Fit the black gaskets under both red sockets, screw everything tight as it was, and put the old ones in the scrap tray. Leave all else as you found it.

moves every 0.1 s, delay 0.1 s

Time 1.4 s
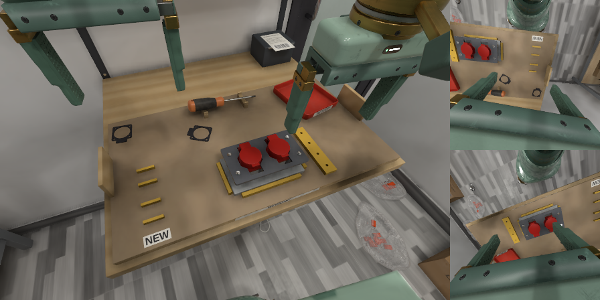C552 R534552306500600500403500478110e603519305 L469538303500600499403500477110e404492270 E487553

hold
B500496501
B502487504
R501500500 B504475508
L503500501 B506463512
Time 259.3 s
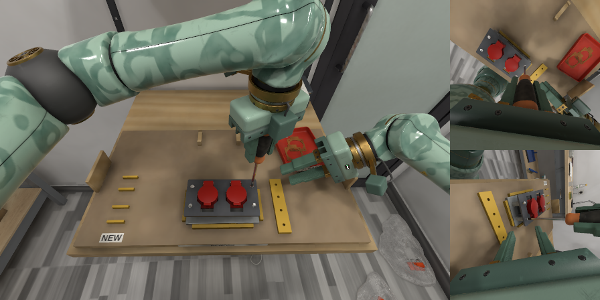C549 R531595315418557499443418499042e620576259 L513575312499600501593500537031e443538308 E500550

L500504499498562500500e501509499
L500504499498562500500e500505500
L500504499499562500500e499504500
L500504499499562500500e499503500
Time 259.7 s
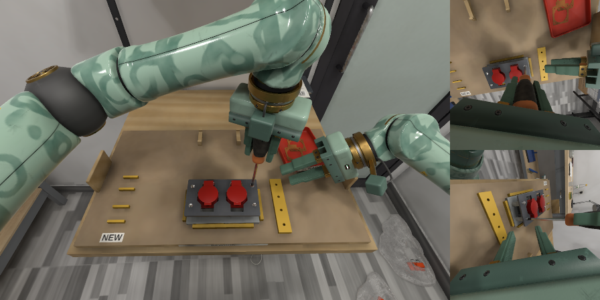C549 R531595315418557499443418499042e620577259 L514575313500600501587500451031e444542308 E500550

L500504499499558500500e500507499
L500504499499537500500e501508499
hold
L500504499499503500500
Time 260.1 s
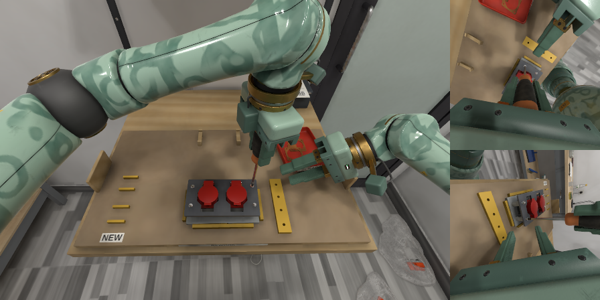C549 R531596315418557499443418499042e620577259 L514576313500600501530501405031e445543308 E500550

hold
hold
L500499499499496500500
L500495499499490500500
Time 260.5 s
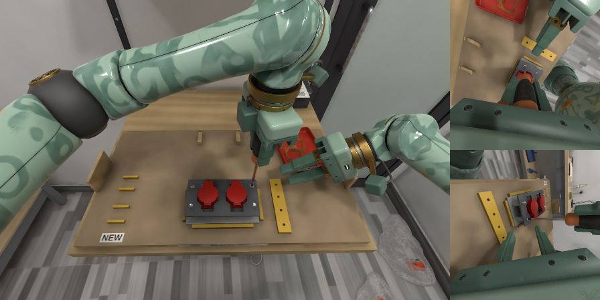C549 R531596315418557499443418499042e620577259 L514575313500600501527501404031e445543308 E500550

L500494499499475500500
L500496499500460500500
L500498500501449499500
L500499500501442499500e494478500
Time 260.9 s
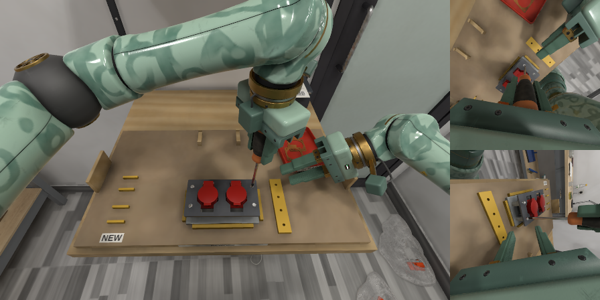C549 R531596315418557499443418499042e620577259 L514574312500600500559500419031e444537308 E500550

L499499500500440500500
L499499500500440500500
L500498500500440499500
L500499499501439499500
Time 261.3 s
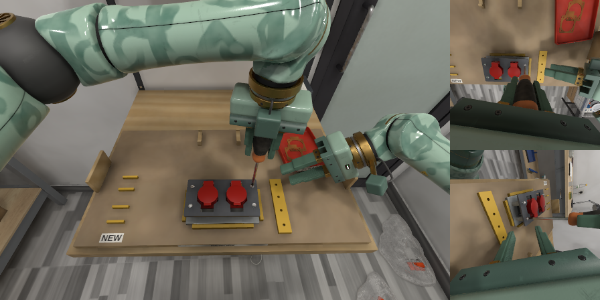C550 R531595315418557499443418499042e620576259 L514574312500600500600500492031e442526308 E500550

L499499499500439500500
L499499499500439500500
L500499500500439500500
L500499500500439499500
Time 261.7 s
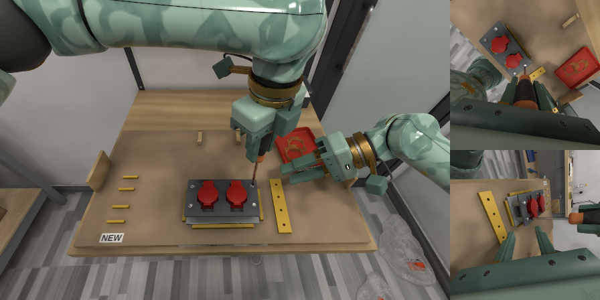C549 R531595315418557499443418499042e620576259 L514574312500600500560500580031e442512304 E500550

L500499500500439499500
L499499499500439500500
L500499499500439500500
L500499499500440500500
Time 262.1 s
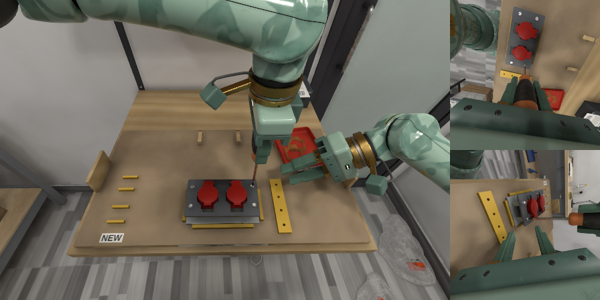C549 R531595315418557499443418499042e620576259 L514574312500600500475500597031e445501300 E500550

L500499500500440499500
L500499500501439499500e507483489
L499499500500439500500e504493495
L499499499500439500500e501497498
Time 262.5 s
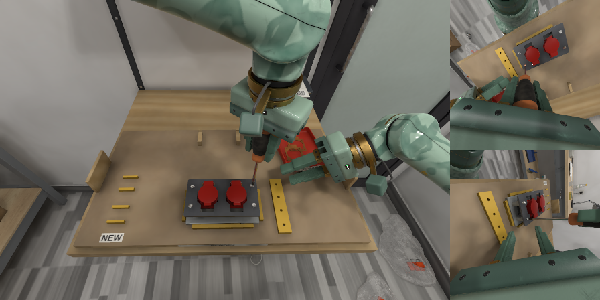C549 R531595315418557499443418499042e620577259 L514574312500600500409500541031e447494296 E500550

L500501500500440500500e500500500
L500502499500444499500e500501501
L500505499500463499500
L500506500501490500500
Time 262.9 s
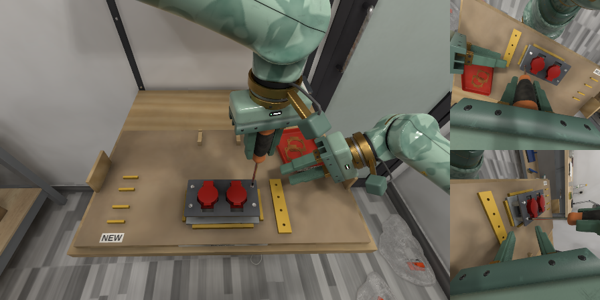C549 R531596315418557499443418499042e620577259 L514575312500600499405500468031e448494296 E500550

L500504499500521500500
L500503499500545500500
L500503500499557500500
L500503500499561500500
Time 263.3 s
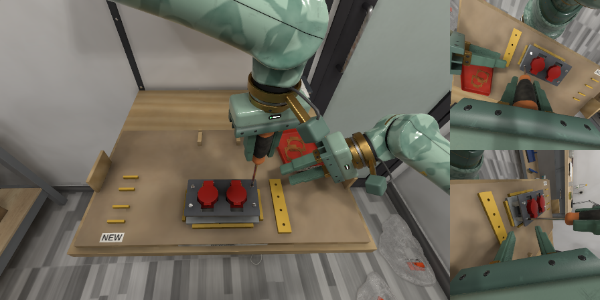C549 R531596315418557499443418499042e620577259 L514576312500600501401500487031e446498298 E500550

L500504500499562500500
L500504500499562500500
L500504500499562500500
L500504499499563500500
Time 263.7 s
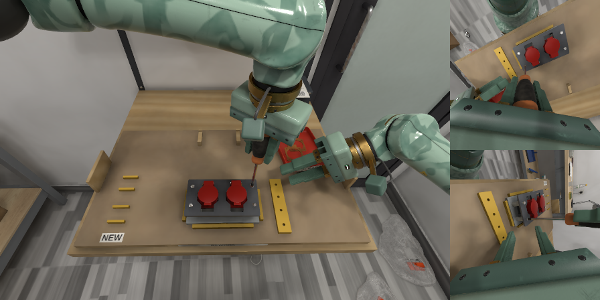C549 R531596315418557499443418499042e620577259 L514576312499600500435499576031e443511304 E500550

L500504499499563500500
L500504499499562500500
L500504500499562500500e497533507
L500504500499562500500e500534506
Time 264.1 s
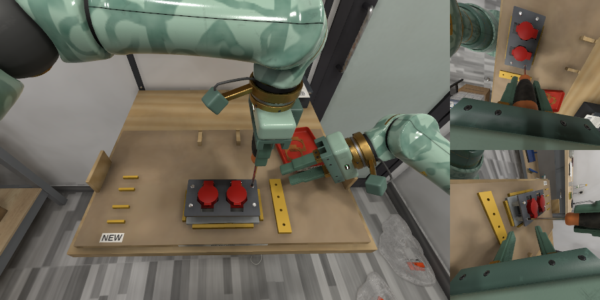C549 R531596315418557499443418499042e620577259 L514576312499600501518499598031e442522307 E500550

L500504500499562500500e499528504
L500504499499562500500
L500504499499562500500
L500504499498563500500
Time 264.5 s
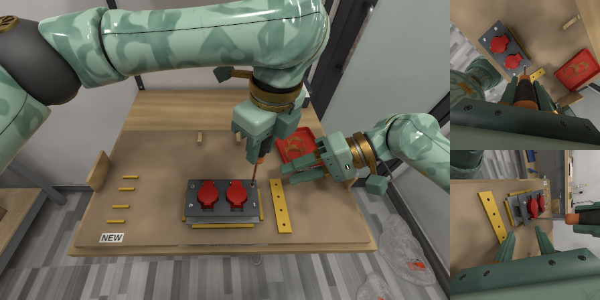C549 R531595315418557499443418499042e620576259 L514575312499600501588500548031e443532308 E500550

L500504499498563500500e504532500
L500504499498563500500e505532499
L500504499499563499500e503523499
L500504499499562499500e500513499
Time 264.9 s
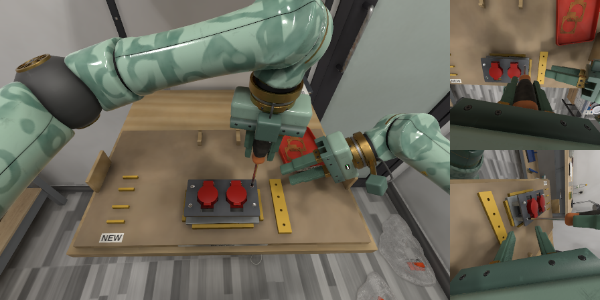C549 R531595315418557499443418499042e620576259 L514575312499600501592501461031e445541308 E500550

L500503499499562499500e500508499
L500503500498558500500e500507499
R500500500 L500503500498538500500
Le499503500
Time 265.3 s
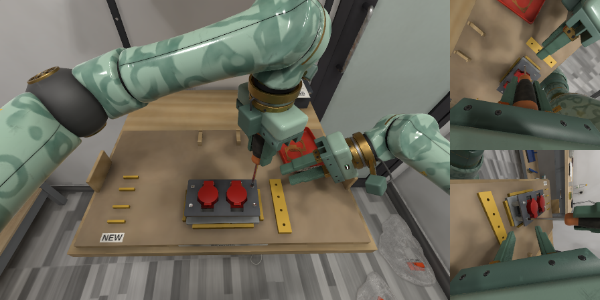C549 R531596315418557499443418499042e620577259 L514576313500600501540501408031e445542308 E500550

hold
hold
L501499499500497500500
L501494499500491500500
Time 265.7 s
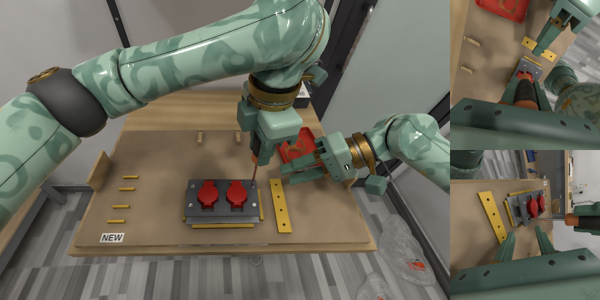C549 R531596315418557499443418499042e620577259 L514576313500600500529500404031e445542308 E500550

L500494499500476499500
L499496499500460499500
L499499500500448499500
L500499500500443500500
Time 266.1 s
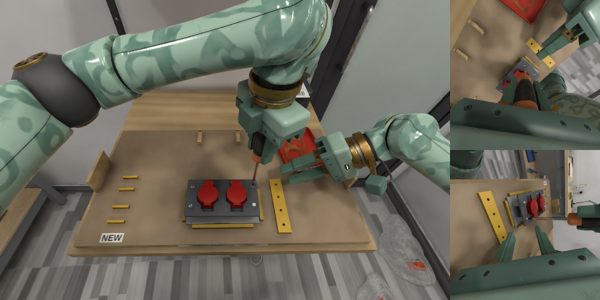C549 R531596315418557499443418499042e620577259 L514574312500600500559500419031e443536308 E500550

L500499500500440500500
L499499500500439499500e497476498
L499499500501439499500
L499499499500439500500
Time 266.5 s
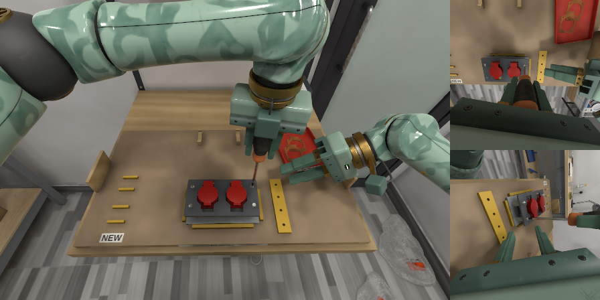C549 R531595315418557499443418499042e620576259 L514574312500600500600500503031e441523307 E500550

L500499499500439500500
L500499499500439500500
L500499500500440499500
L500499500500439499500
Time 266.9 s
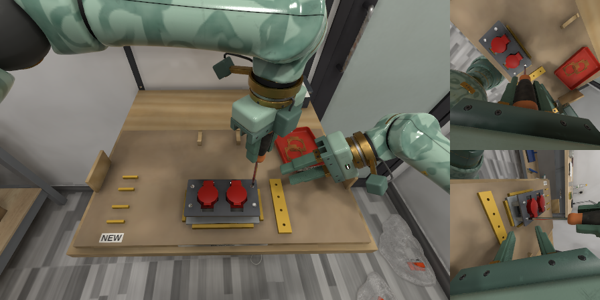C549 R531595315418557499443418499042e620576259 L514574312500600500560500580031e442511304 E500550

L499499499500439500500
L500499499500439500500
L500499499500439500500
L500499499500440499500
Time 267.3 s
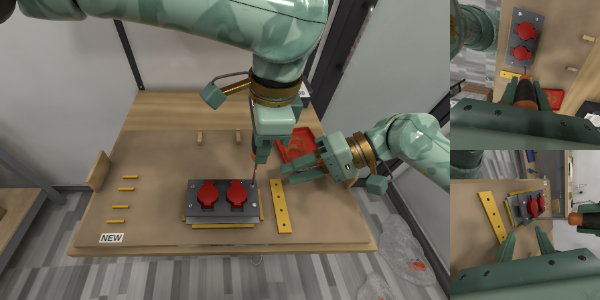C549 R531595315418557499443418499042e620576259 L514574312500600500486500599031e444503301 E500550

L499498500500440499500
L499499500500439500500e507485490
L500499500500439500500e505493495
L500500500500439500500e502498499
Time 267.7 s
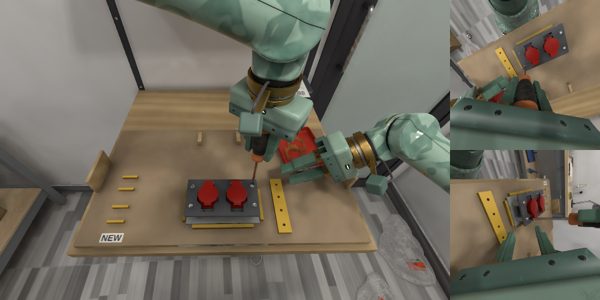C549 R531595315418557499443418499042e620576259 L514574312500600500409500541031e448494295 E500550

L500501499500440500500e500501501
L500503499501444499500e501500500
L500505499501464499500
L499505499500490500500
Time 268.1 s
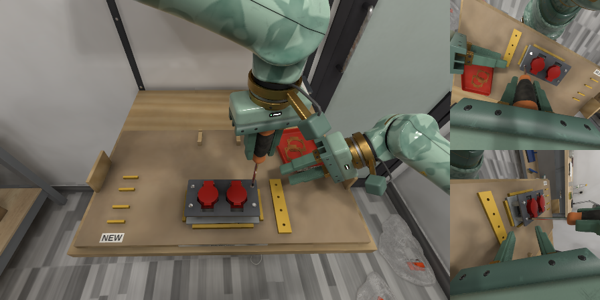C549 R531596315418557499443418499042e620577259 L514575312500600500408501461031e448494295 E500550

L500504499500521500500
L500504499500545501500
L500504500499557501500
L499504500499561500500
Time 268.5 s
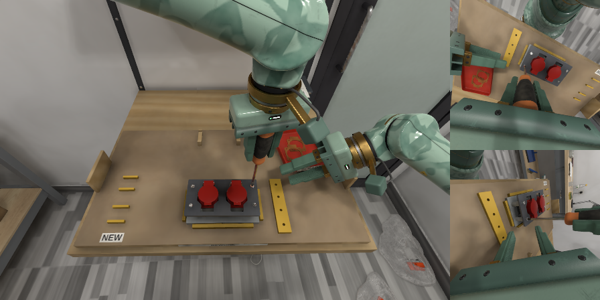C549 R531596315418557499443418499042e620577259 L514576312500600501401500487031e447497298 E500550

L499504500499563500500
L499504500499563500500
L500504500499562501500
L500504500499562501500
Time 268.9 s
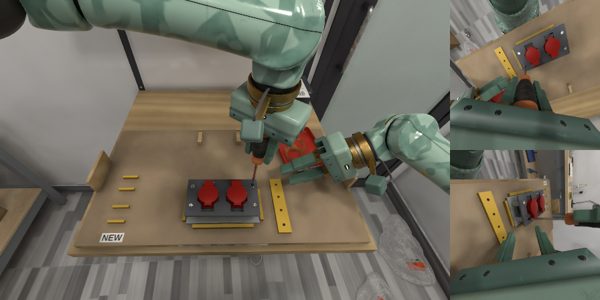C549 R531596315418557499443418499042e620577259 L514576312500600501427500568031e443508303 E500550

L500504500499562500500
L499504500499563500500
L500504499499562500500
L500504499499562500500
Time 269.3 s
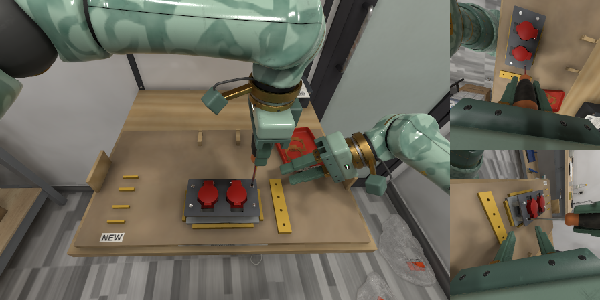C549 R531596315418557499443418499042e620577259 L514576312500600500519500598031e442522307 E500550

L500504499499562500500
L500503499499563500500
L500503499499563500500
L500503500499563500500
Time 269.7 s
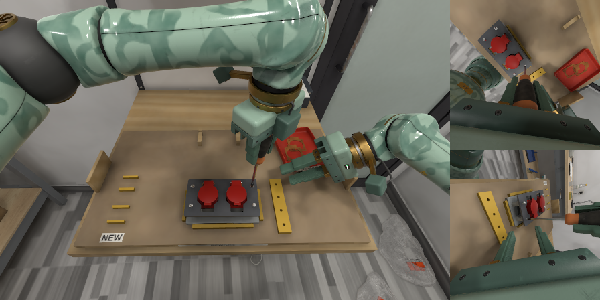C549 R531596315418557499443418499042e620577259 L514576312499600501588500547031e442531308 E500550

L500503500499562500500
L500503499499562500500e505531499
L500503499499562500500
L500503500498563500500e502517499
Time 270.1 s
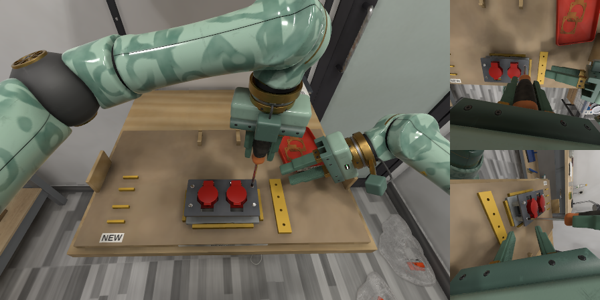C549 R531596315418557499443418499042e620577259 L514576312499600501596501472031e444539308 E500550

L500503500498562499500e498506500
L500503499499558499500e498505500
L500503499499537500500
L500503499499516500500
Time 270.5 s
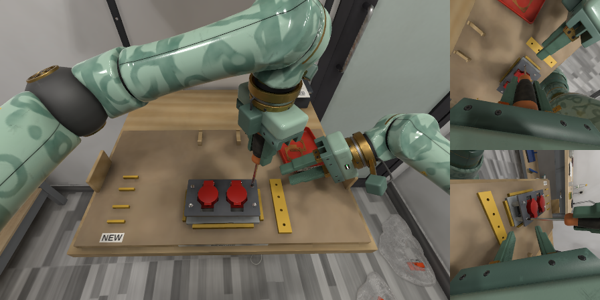C549 R531595315418557499443418499042e620576259 L514576313500600501540501408031e445542308 E500550

hold
hold
L500498499499496499500
L500494499499490500500
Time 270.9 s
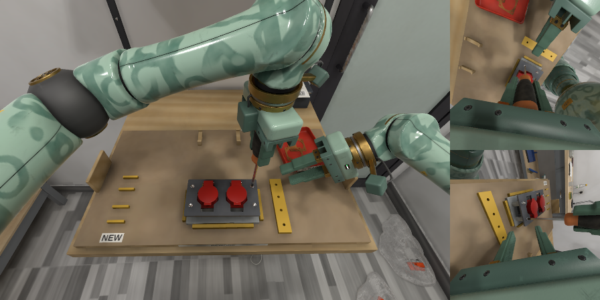C549 R531595315418557499443418499042e620576259 L514576313500600501527501404031e445543308 E500550

L500494500500476500500
L500496500500460499500
L499499500500448499500
L499499500500443500500
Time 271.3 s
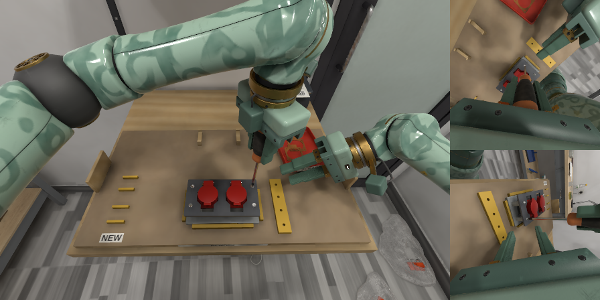C549 R531595315418557499443418499042e620576259 L514574312500600500559500419031e443537308 E500550

L500499500500441500500
L500499499501439499500e498477498
L500499499501439499500
L499499500500440500500
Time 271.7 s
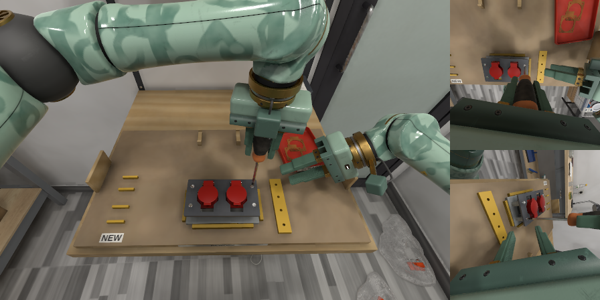C549 R531595315418557499443418499042e620576259 L514574312500600500600500492031e441526308 E500550

L499499500500439500500
L500499499500439499500
L500499499500439499500
L500499499500440500500
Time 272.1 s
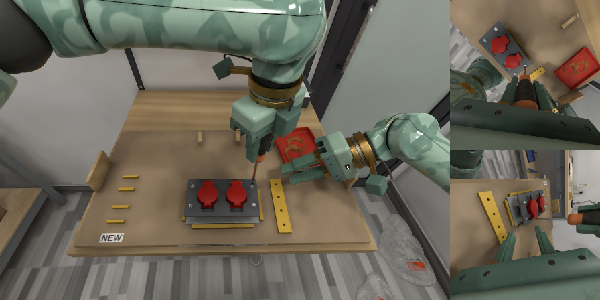C549 R531595315418557499443418499042e620576259 L514574312500600500569500573031e441515305 E500550

L500499499500440500500
L500499500500439499500
L499499500500439499500
L499499499500439500500
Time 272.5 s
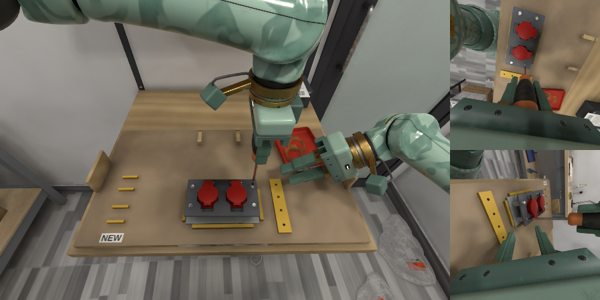C549 R531595315418557499443418499042e620576259 L514574312500600500487500599031e443504301 E500550

L500499499500439500500e512473483
L500499500500439499500e509480487
L500499500500439499500e503492495
L499499499500439500500e501500500
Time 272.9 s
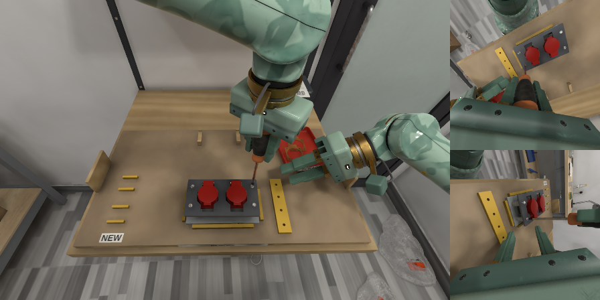C549 R531595315418557499443418499042e619576259 L514574312500600500414500551031e447494296 E500550

L500501499500439500500e501499499
L500503500500443500500e501499499
L500505499500465500500e501502501
L500506499500490500500e499505503
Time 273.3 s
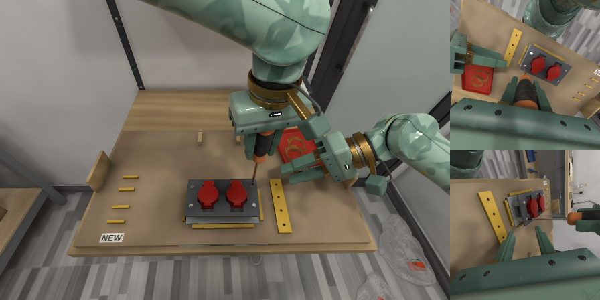C549 R531596315418557499443418499042e619577259 L514575312500600500405500468031e448494295 E500550

L500504499500521500500
L500504499500545500500
L499504500500557500500
L499504500499561500500
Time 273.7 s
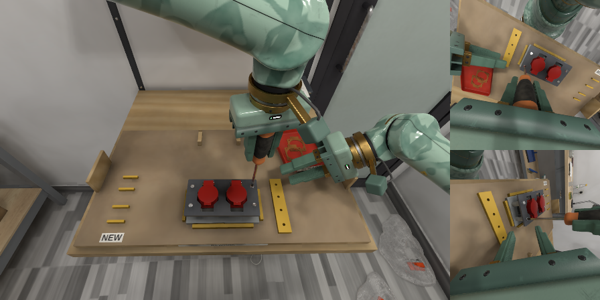C549 R531595315418557499443418499042e620576259 L514576312500600501400500497031e445500300 E500550

L500504500499562500500
L500504500499563500500
L500504500499563500500
L500504500499563500500
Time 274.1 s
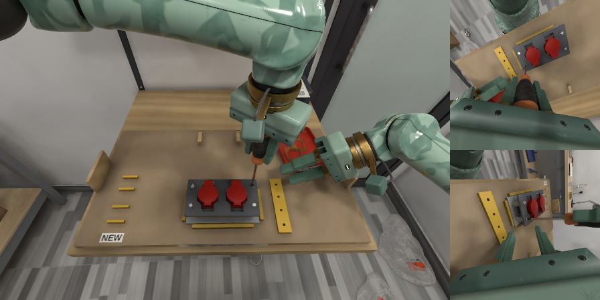C549 R531595315418557499443418499042e620576259 L514576312500600500427500568031e443509303 E500550

L500504500499562500500
L500504500499562500500
L500504499499562500500
L500504499499562500500
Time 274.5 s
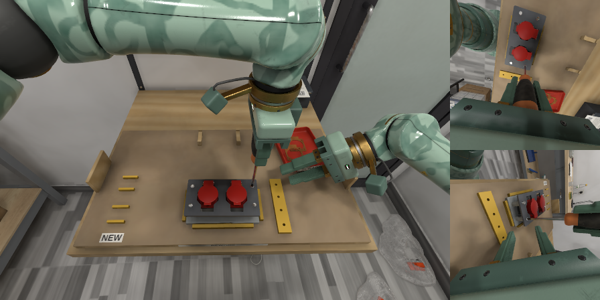C549 R531595315418557499443418499042e620576259 L514576312499600500518500598031e442522307 E500550

L500504499499563500500
L500504500499563500500
L500504500499563500500
L500504500499562500500
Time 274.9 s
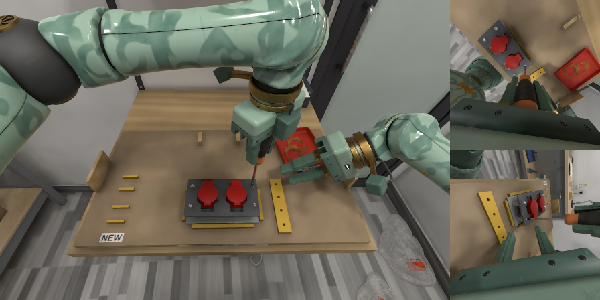C549 R531595315418557499443418499042e620576259 L514576312499600500588501547031e443532308 E500550

L500504499499562500500
L500504499499563500500e505531499
L500503500499563500500e504527498
L500503500498562500500e502516499
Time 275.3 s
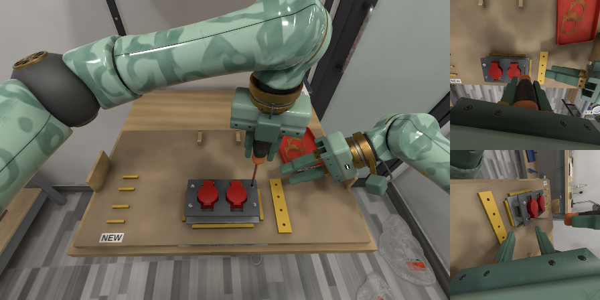C549 R531595315418557499443418499042e620576259 L514576312499600501596501471031e444539308 E500550

L499503500499562499500e499508500
L500503500499558499500e498503500
L500503500499537500500
L500503500499515500500
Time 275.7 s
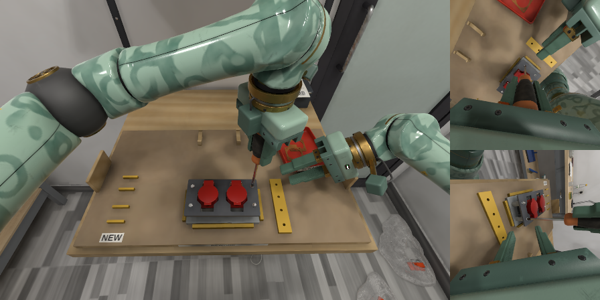C549 R531595315418557499443418499042e620576259 L514576313500600501540501408031e445542308 E500550

hold
hold
L500498499500497499500
L500494499500491500500
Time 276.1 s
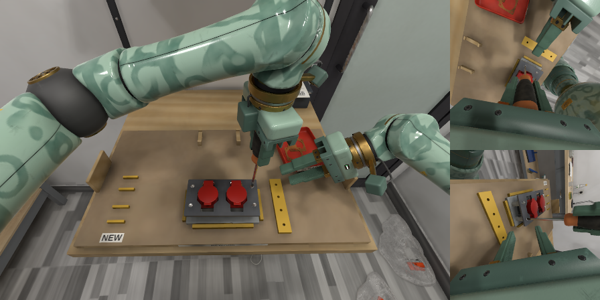C549 R531596315418557499443418499042e620577259 L514576313500600500528500404031e445542308 E500550

L500494499500476500500
L500496500500460500500
L499499500500448499500
L499499500500443499500
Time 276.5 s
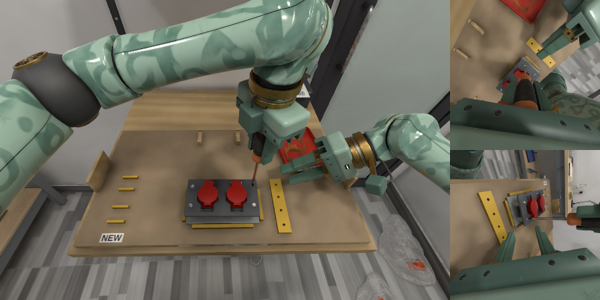C549 R531595315418557499443418499042e620576259 L514574313499600500566500425031e443534308 E500550

L500499499501440500500
L500499500501439500500
L500499500500439499500
L499499500500439499500
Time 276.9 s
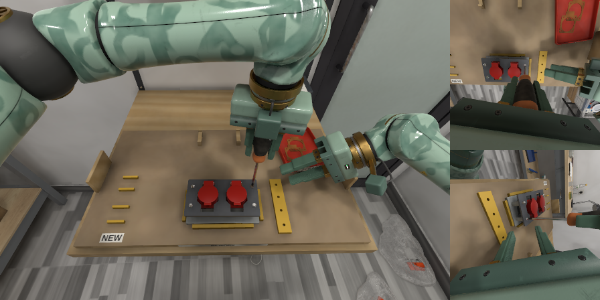C549 R531596315418557499443418499042e620577259 L514574312499600500600501492031e442525308 E500550

L499499499500439500500
L500499499500440500500
L500499499500440499500
L500499500500439499500
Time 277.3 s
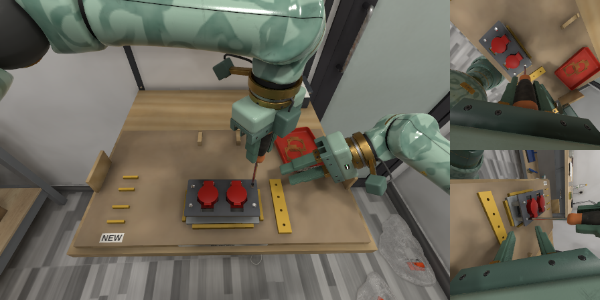C549 R531596315418557499443418499042e620577259 L514575312500600500569500573031e442514305 E500550

L500499499500439500500
L500499499500439500500
L500499499500440500500
L499499499500439499500
